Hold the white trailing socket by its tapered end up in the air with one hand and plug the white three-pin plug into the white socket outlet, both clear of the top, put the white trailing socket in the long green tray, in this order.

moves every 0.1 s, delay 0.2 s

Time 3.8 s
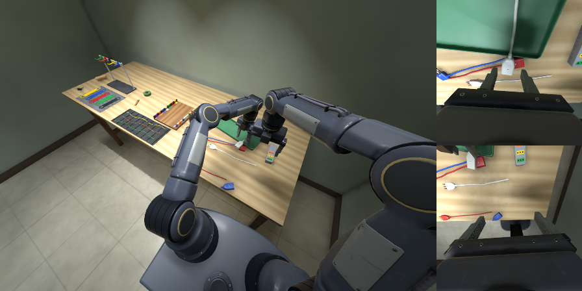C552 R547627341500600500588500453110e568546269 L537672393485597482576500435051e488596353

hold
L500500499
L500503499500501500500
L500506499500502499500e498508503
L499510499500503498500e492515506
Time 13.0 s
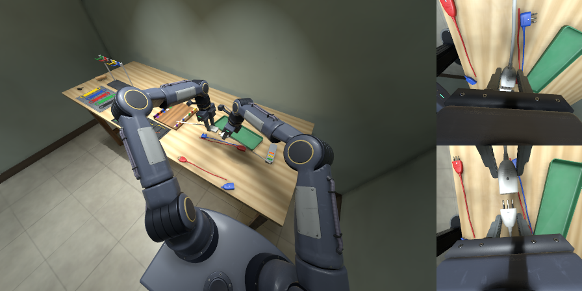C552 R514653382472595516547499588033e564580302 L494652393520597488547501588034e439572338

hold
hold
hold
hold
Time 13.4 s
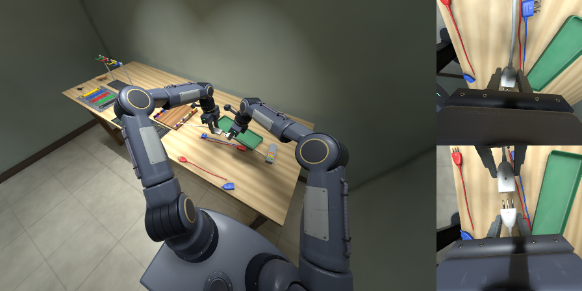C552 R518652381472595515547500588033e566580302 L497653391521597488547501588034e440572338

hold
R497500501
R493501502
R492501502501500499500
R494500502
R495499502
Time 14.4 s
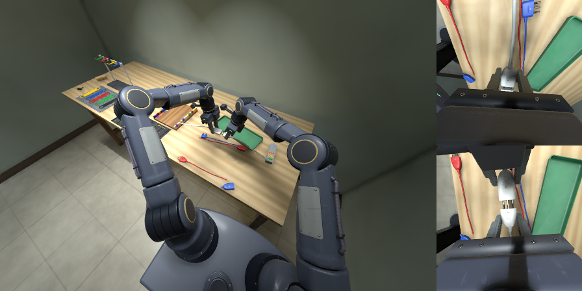C552 R513653383473595516547499588033e561582303 L497653392520597489547501588034e440572338

hold
hold
R496499501
R492499503500500501500
R491499503 L504499496
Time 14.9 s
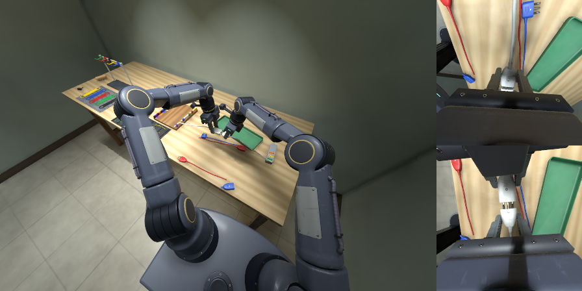C552 R513653383473595515547499588033e560583304 L496653392520597489546501589034e440572338

R491499503501500502500 L508499494499501498500
R492499503 L509499494499500497500
R491498503502500503500 L511499492
R490498503 L512499491
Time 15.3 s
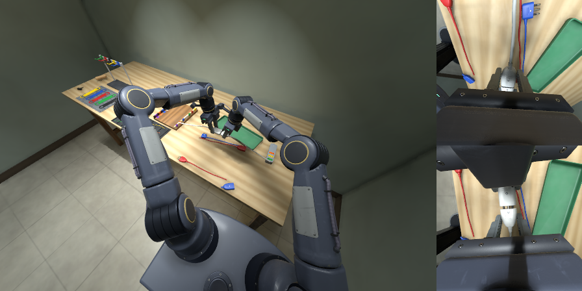C552 R511653385473595515547499589033e558585305 L496653392520597489546501589034e440572338

R489498503502501504500 L513499491498502496500
hold
hold
R493497501501500503500 L509498492499502497500
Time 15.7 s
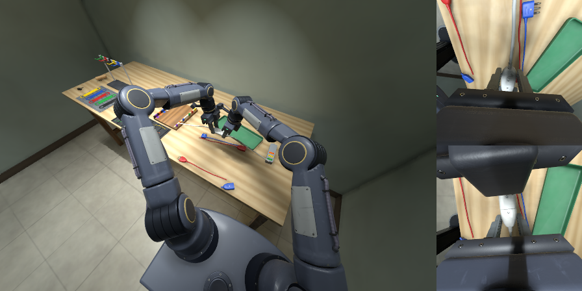C552 R510654385473595515547499588033e558585305 L497653392520597489545501589034e440572338

R495497499501500502500 L507498494499502498500
R498497498501500501500 L504498496499502499500
R500498498 L502499497500501499500
R502498497 L500499498
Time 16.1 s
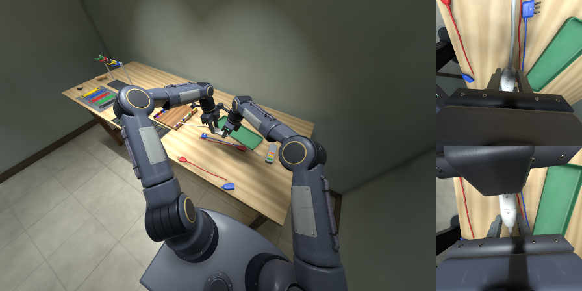C552 R510653385473595515547499588033e558585305 L497652392520597489546501589034e440572338

R504498496500500500500 L500499499500501500500
hold
hold
hold
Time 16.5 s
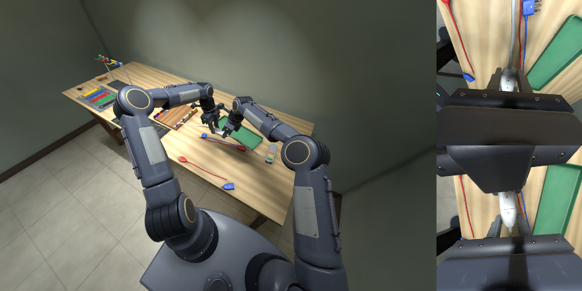C552 R511653384473595516548499588033e559584304 L498652391521597488547501588034e440572338

hold
hold
hold
hold
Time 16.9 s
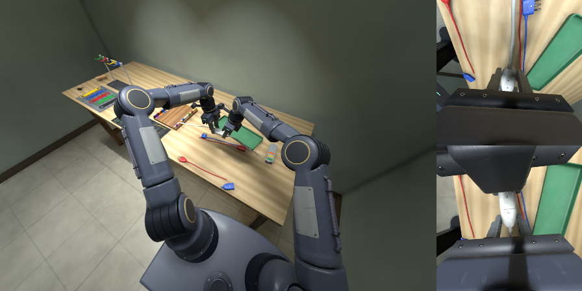C552 R511653384473595516548499588033e559584304 L498652391521597488547501588034e440572338

hold
hold
R501499498
R499499499500499500518
R499499499 L499499499
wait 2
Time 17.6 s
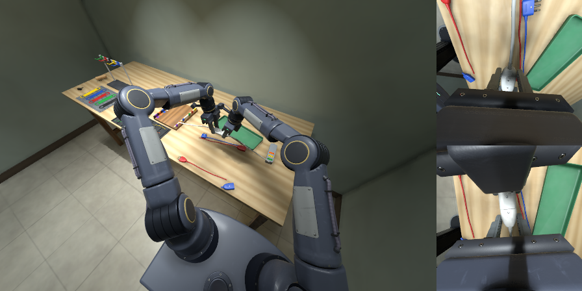C552 R510653385472595516547499588041e558584304 L497652391521597488546501589034e440572338

hold
hold
R503488497
R508477494 L501499499
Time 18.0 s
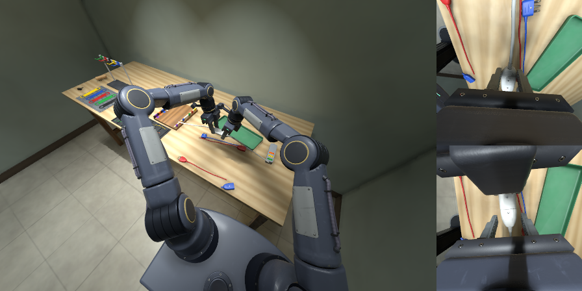C552 R511653384472595515547499588051e558584304 L497652391520597489547501588034e440571338

R519469489e518483490 L505499503
R529469483 L511499508501501499500
R539470478 L523499517501503499500
R541476476 L532499524502505499500
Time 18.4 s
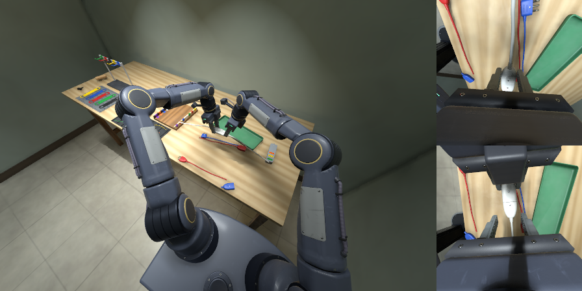C552 R518641381473595516547499588051e566576300 L499652393521597489547500588034e442573340

R537482479 L538501530502506499500
R526488485 L539502532503507498500
R513493491 L539506532503508497500
L538512531504510497500
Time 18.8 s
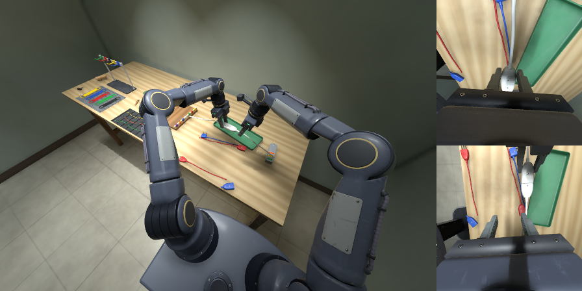C552 R533633373472595516547499588051e577567291 L516653408522597489556496583034e455583349

L533523526504510497500
L526532520504508497500
L517540513502505498500
L509541507
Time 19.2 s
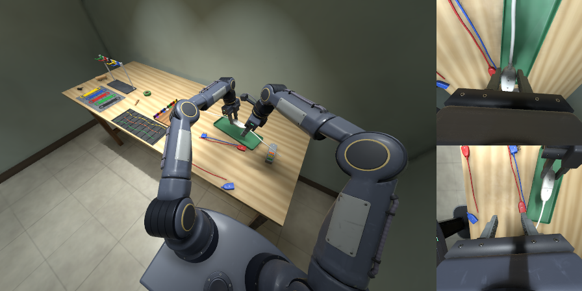C552 R533633372472595515547499588051e578566290 L528662418524596490565491575034e473599356

L504535502501501500500
L502522500
L500509499
hold
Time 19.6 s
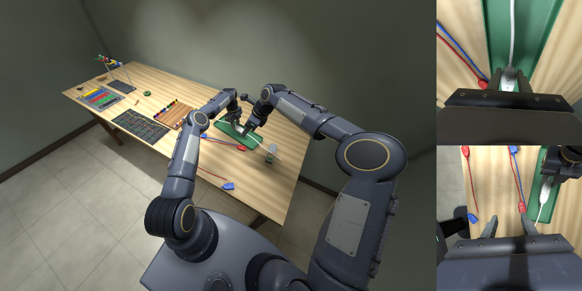C552 R533633372472595515547499588051e578566290 L530677420525596490567490573034e478608357

hold
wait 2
L500503498
L500508498
L500513498
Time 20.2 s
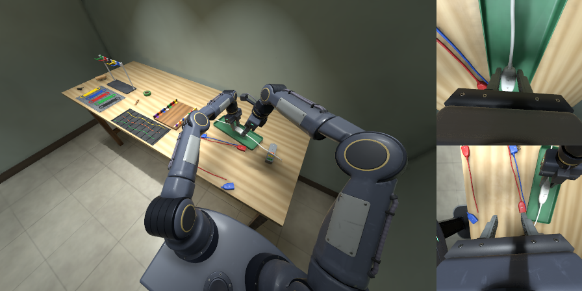C552 R533633372472595515547499588051e578567290 L530678420525596491567490574034e478609357

L500516498
L500515498
L500511498
hold
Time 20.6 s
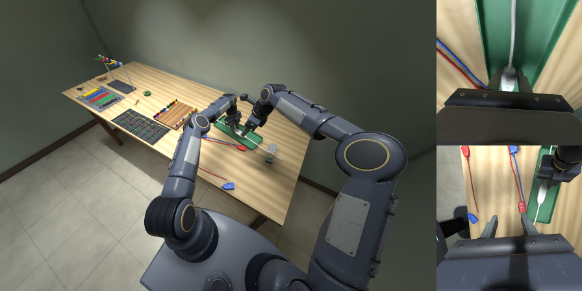C552 R533633372472595515547499588051e578567290 L530685420525596490567490574034e479613358

hold
L500499499
hold
hold
